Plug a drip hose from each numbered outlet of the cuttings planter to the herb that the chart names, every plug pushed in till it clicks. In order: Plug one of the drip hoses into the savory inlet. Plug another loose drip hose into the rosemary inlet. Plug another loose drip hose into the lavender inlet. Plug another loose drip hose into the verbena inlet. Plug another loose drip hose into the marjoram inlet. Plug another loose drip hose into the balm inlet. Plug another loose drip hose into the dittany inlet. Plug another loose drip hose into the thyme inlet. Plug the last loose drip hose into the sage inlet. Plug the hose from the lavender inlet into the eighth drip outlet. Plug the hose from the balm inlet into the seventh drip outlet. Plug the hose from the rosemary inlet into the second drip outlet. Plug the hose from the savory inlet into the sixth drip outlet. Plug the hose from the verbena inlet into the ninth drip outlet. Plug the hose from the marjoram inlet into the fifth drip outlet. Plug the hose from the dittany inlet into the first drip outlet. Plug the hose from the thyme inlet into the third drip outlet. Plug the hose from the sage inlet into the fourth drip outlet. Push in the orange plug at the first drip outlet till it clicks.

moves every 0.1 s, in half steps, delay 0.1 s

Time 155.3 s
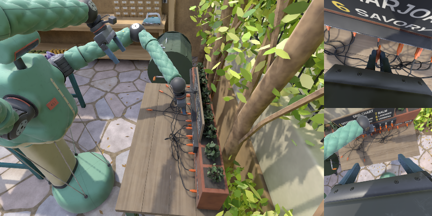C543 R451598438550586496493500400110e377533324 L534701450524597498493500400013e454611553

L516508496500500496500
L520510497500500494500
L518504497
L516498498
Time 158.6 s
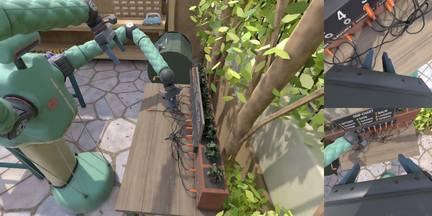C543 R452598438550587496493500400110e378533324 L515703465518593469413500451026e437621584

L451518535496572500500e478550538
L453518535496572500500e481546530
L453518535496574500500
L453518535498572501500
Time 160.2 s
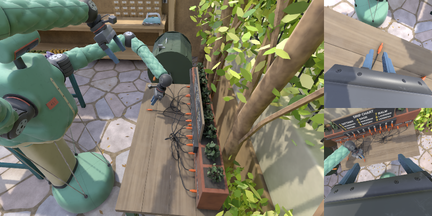C543 R451598438550587496493500400110e377534324 L477722496453588502504500600026e431641594

L504538505500516500500
L504528499
hold
hold
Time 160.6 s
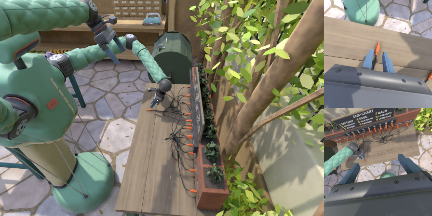C543 R452598439550587496493500400110e378533324 L478728497453588505511500599026e432644592

L497496499
hold
hold
L499498498
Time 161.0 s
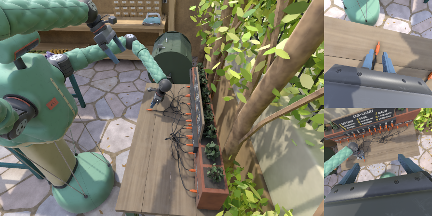C543 R451598438550586496493500400110e378533324 L478728497453588505511500599026e432644592

L499498496
hold
hold
hold
L493510498500500494500
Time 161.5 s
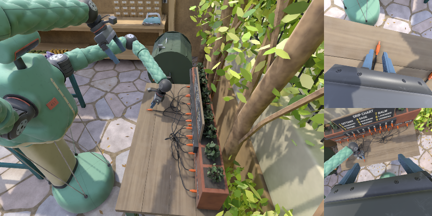C543 R451598438550587496493500400110e378533324 L478728496453588505511500599026e432644592

L487524500500500487500
L481536501498500484500e488514513
L479540501497498482500e489512511
L483534500
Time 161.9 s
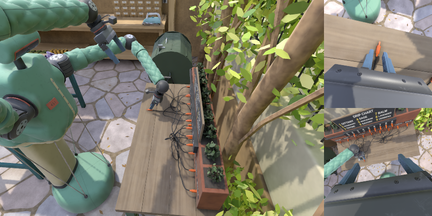C543 R451598439550587496493500400110e378533324 L475735497462592504511500599026e429646596

L489524500500500496500
L495514498
L497504499
hold
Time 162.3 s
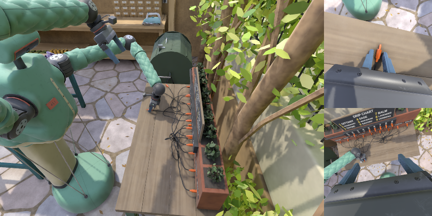C543 R452598438550587496493500400110e378533324 L473740497465594504511500599026e429647596

L497496499499500498474
L497496499
L497496499500500500500
hold
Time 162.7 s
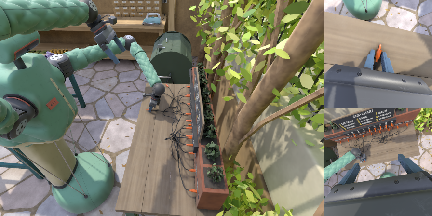C543 R451598439550587496493500400110e378533324 L473740497466594503511500599013e429647596

hold
hold
hold
L504474499
L510450498500498500500
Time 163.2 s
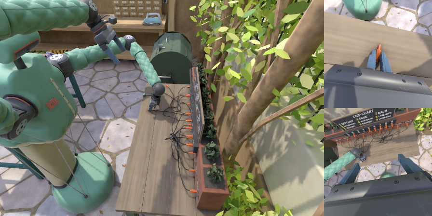C543 R452598438550587496493500400110e378533324 L473740497465594504511500599013e428647596

Re515506505 L519432499500488500500e502476499
L524430502500474500500e498478501
L534446505500452500500e492486507
L541464506501434502500e489496511
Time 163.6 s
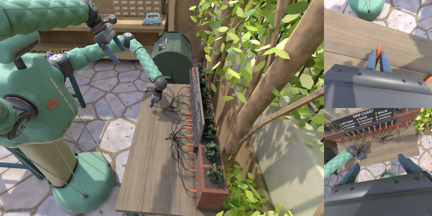C543 R451598438550587496493500400110e378534324 L478726497465594499497500600013e426642598

L544472509501426502500e486500514
L542476510500428500500e484502514
L544474509499426498500e482494515
L544476509500426500500
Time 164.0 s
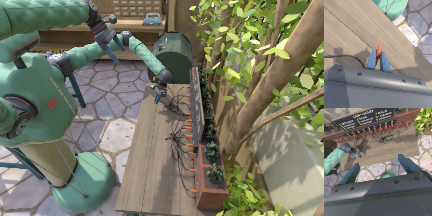C543 R452598439550587496493500400110e378534324 L488721500470593481446500584013e422641602

L544470509500426500500
L544472509500426500500e487498511
L544474509499424498500e485492512
L543476507499424498500e488488509
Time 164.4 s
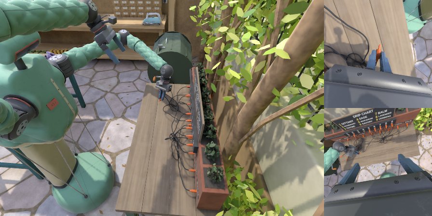C543 R451598438550586496493500400110e378533324 L498716502484593468410499543013e417639606

L541476508500426500500e493496505
L544472509500426500500e493488505
L544474509499426498500e498490501
L544472509499424498500e501484497
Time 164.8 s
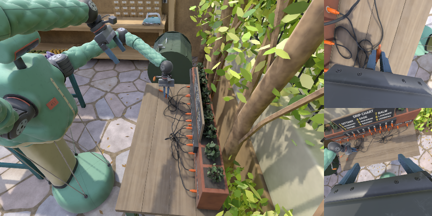C543 R451598439550587496493500400110e378534324 L508712504504593464401499488012e414636609

L544472509500426500500
L544474509500426500500
L543474507499424498500
L541474508499426498500e524476478
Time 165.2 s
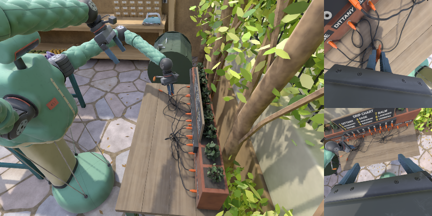C543 R451598438550587496493500400110e378534324 L518706507523593471422499437012e415632608

L542472510500426500500
L542474510502426499500
L546476509502428499500
L550480507499432498500e549484454
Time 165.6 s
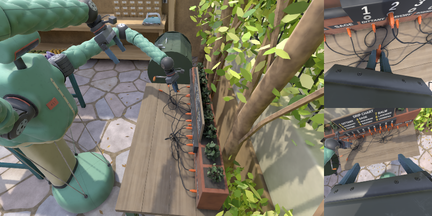C543 R451598438550587496493500400110e378534324 L527702509535593487466500406012e420627602

L549492501499456498500e544488458
L546502498502482499500
L527504498
L509498497
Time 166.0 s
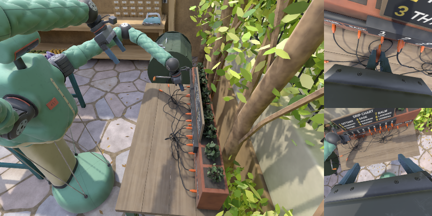C543 R452598438550587496493500400110e378533324 L538701510537593497493500400012e427625596

L497496499499500498500
hold
hold
L505502496499500498500
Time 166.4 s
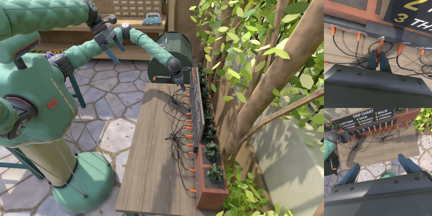C543 R451598439550586496493500400110e377533324 L538701510538593497493500400012e427626596

L516510496500500494500
L520510497500500494500
L518502497
L516496496
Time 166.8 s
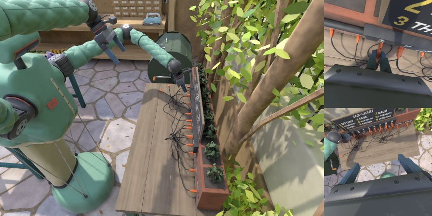C543 R452598438550587496493500400110e378533324 L542704509540591497493500400012e428627595

L516496496
L518492496500500500500
L520492497
L518494497
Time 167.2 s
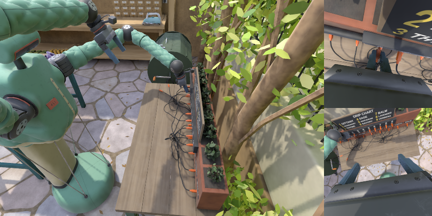C543 R451598439550586496493500400110e378533324 L545704509538592497493500400012e431628592

hold
L514494497500500489500
L512496498501500485500e500502500
L509496497500500487500e500502500
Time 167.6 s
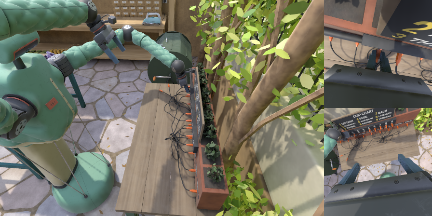C543 R451598439550587496493500400110e378534324 L546704509540592497493500400012e430627593

Le505506496
hold
hold
hold
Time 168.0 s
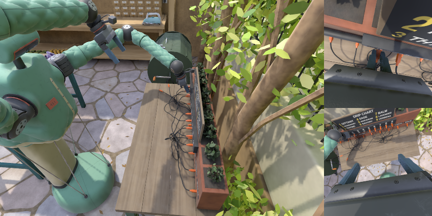C543 R451598439550586496493500400110e378534324 L546704509542591497493500400012e430627593

L504496499
L499496498500502494513
hold
L499496498
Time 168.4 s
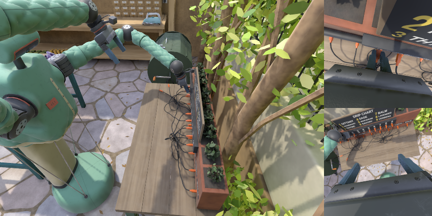C543 R452598438550587496493500400110e378533324 L546704509543590497493500400022e430627593

L496496500
L494492500
L485476499
L473462502500498500500
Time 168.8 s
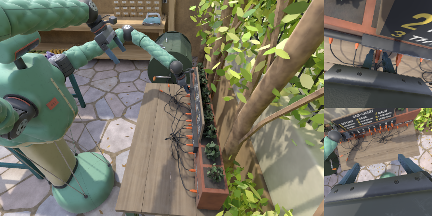C543 R451598438550586496493500400110e378533324 L546703509544590497492500400025e428627595

L445464514500488500500e474486522
L420476532500476500500e458488537
L418496554499460503500
L429512573500444504500
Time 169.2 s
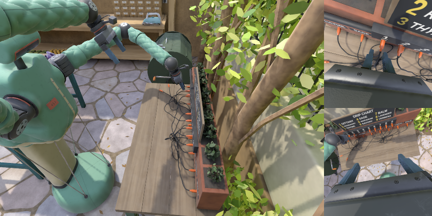C543 R451598438550587496493500400110e378533324 L533698514544590502505500400025e419625603

L452524582500434504500
L464528586500430504500e489510511
L471528588500428504500e494510507
L470524586500428504500e494512507
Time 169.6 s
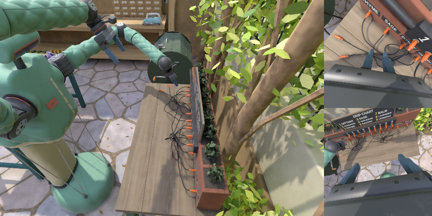C543 R452598439550587496493500400110e378534324 L523703532536591521551499414025e414627607

L466524587498428505500e494514507
L466524587497430503500e489516511
L467524589497428503500e489516511
L468526587497430503500
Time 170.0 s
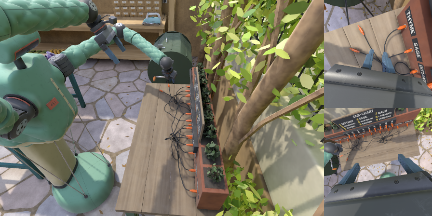C543 R451598439550586496493500400110e378534324 L516709552519592533588499452025e409630611

L471522581498432501500
L472522579498434501500
L476516562498450501500
L482508543498464501500e500504500
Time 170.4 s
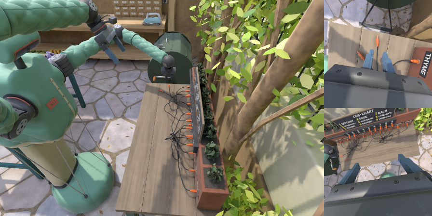C543 R452598439550587496493500400110e378534323 L510715569500593536600500500025e405634615

L490502519500482500500
L497496503
hold
hold
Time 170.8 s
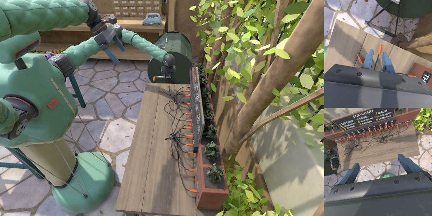C543 R451598438550587496493500400110e377534323 L509716573496594535599500512025e404634615

L503514497502500499500
L507534497502498499500
L514558497504496500500
L515574499504496500500
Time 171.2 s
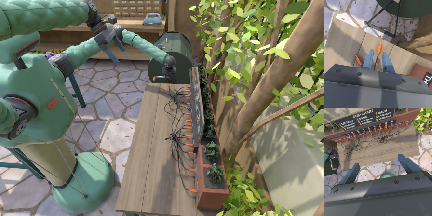C543 R451598439550586496493500400110e378534323 L510721573495593536599500513025e408636613

L510574505504498500500e538522475
L500560513
L496544512
L493530511
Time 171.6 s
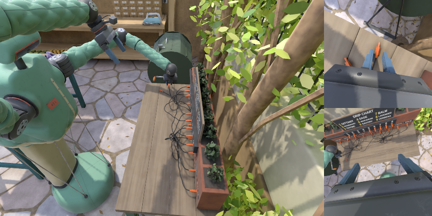C543 R452598439550587496493500400110e377534323 L512737575494592538599501514025e411640611

L497512503
hold
hold
L497498499500500500475
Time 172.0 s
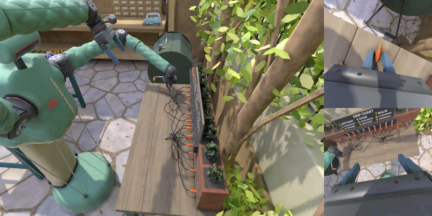C543 R451598438550586496493500400110e377534323 L512740576494592538599500514025e411641610

hold
hold
hold
hold
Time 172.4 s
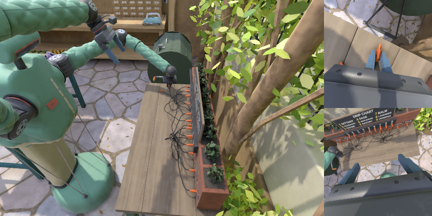C543 R451598438550587496493500400110e378534323 L512740576495592538599500514013e411641611

hold
hold
hold
L500476494
L500454483500502500500
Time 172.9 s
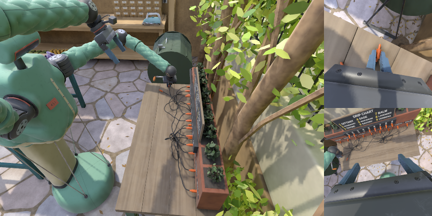C543 R452598439550587496493500400110e378534323 L512739575494592538599500514013e411641611

L504430460500512500500e510478492
L505418434500526500500e520470484
L509424409500544500500e525472480
L511436391500558500500e528476477
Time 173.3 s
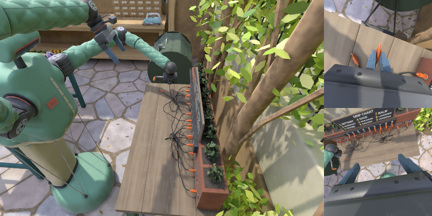C543 R451598438550586496493500400110e378534323 L514724563502592538600500494013e412635609

L513440386500562500500e533478473
L512442384500562500500e534476470
L513442386498562501500e532474471
L514438382498564501500e535476468
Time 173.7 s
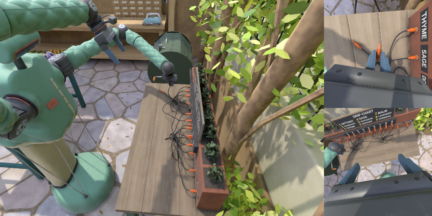C543 R452598439550587496493500400110e378534324 L517712538519592533587500450013e418629604

L512440384500564500500e536478465
L512446384500564500500e537478463
L512458378498566501500e540484459
L514474377498568501500e545494455
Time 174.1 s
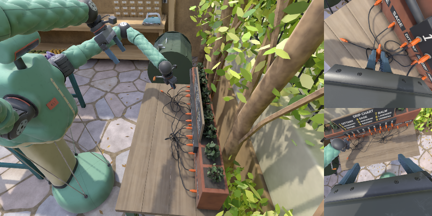C543 R451598438550586496493500400110e378534324 L521701513532593520553500415013e425623597

L520486377498568501500e550498450
L529488376498568501500e555500441
L537494388500560500500e556508439
L545500404499550498500e552508440
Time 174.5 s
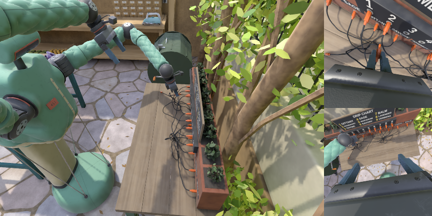C543 R452598438550587496493500400110e378534324 L527699488537593503507501400013e435622587

L548506440497530499500
L542508476497512499500
L526504495
hold
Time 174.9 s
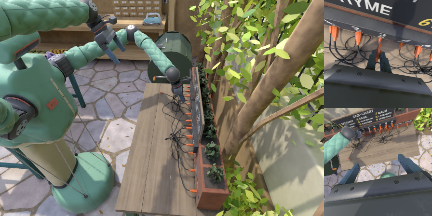C543 R452598439550587496493500400110e378533324 L536701480537593497492499400013e440624580

L498496501
hold
hold
L509506497
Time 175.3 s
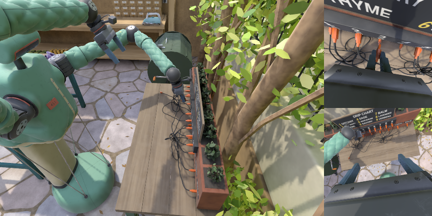C543 R451598438550586496493500400110e377533324 L536701480538593497492499400013e440624580

L520512497
L520510497
L518502496501500502500
L516496496
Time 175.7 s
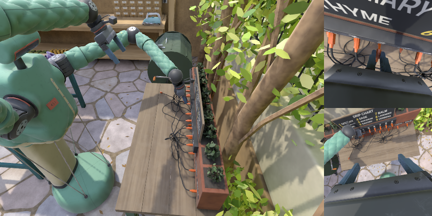C543 R452598439550587496493500400110e378533324 L541704479536593497493500400013e443626578

L516494496
L520496497500500500500
L518496497e514502480
L516496496
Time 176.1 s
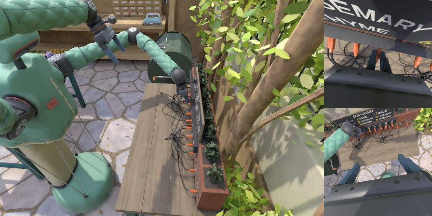C543 R451598439550586496493500400110e378533324 L543703479535594497492500400013e444626575

L512498498500500494500
L507498497498500490500
L507498497500500487500
hold
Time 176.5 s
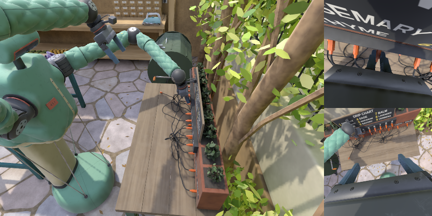C543 R451598439550586496493500400110e378533324 L544704479538592497492500400013e444626576

hold
L503496497
L499496498498500494513
hold
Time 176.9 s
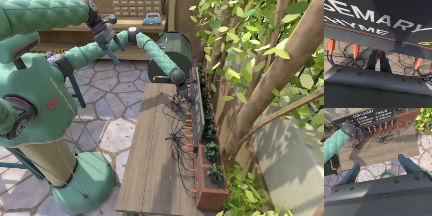C543 R452598438550587496493500400110e378534324 L544704479539592497493500400013e443626576

hold
L497496499
L494492500
L485474501
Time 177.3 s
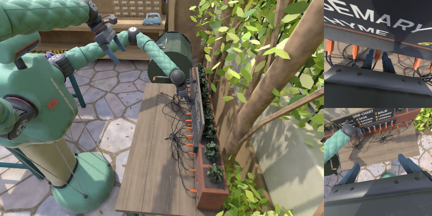C543 R452598438550587496493500400110e378533324 L544704479540591496492500400026e443626577

L474458505502496499509
L444462523500482500500e482480520
L419478545501466502500
L412494569501450502500
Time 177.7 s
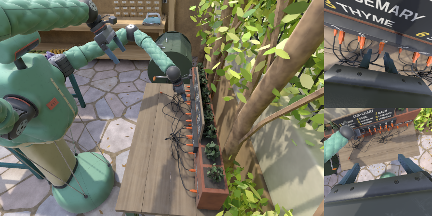C543 R451598438550587496493500400110e378533324 L533697485541591502506500400035e437621584

L420508579499438503500
L432514587499430503500e473506531
L442516590500426504500e474502529
L447518588500426504500
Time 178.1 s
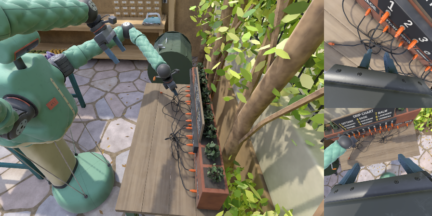C543 R451598439550587496493500400110e378533324 L518700503534592519552499415035e429622593

L446524590500424504500
L443528594499424503500e474522529
L444532596499424503500e469522533
L447532592499426503500e471526530
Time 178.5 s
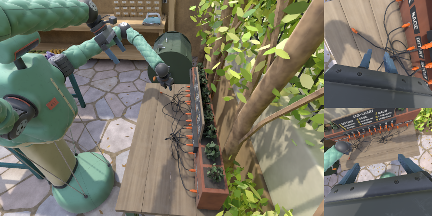C543 R451598439550587496493500400110e378533324 L507706523517593532589499455035e421625601

L445534593499426503500e466532534
L448532590498428501500e463526533
L453528579498434501500
L461520561500448500500
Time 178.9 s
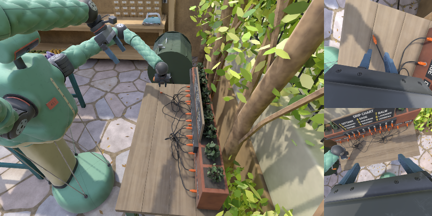C543 R451598439550587496493500400110e378534324 L496714542498594535600500507035e411631610

L472512540500466500500
L484504521500482500500
hold
L499496498
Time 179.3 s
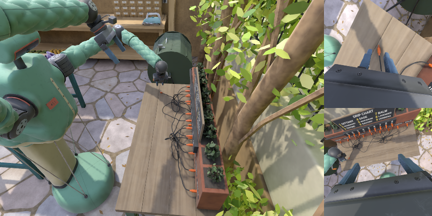C543 R451598438550587496493500400110e378534323 L493716548492594534597500523035e407633613

hold
L499500498498502501500
L501510502489508498500
L505524507474516495500
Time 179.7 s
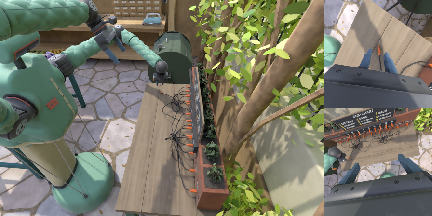C543 R452598438550587496493500400110e378534324 L493717548493595531598500520035e406634614

L509542512457526494500
L511554513449532494500
L507564506460524496500e472528517
L503568497478514498500
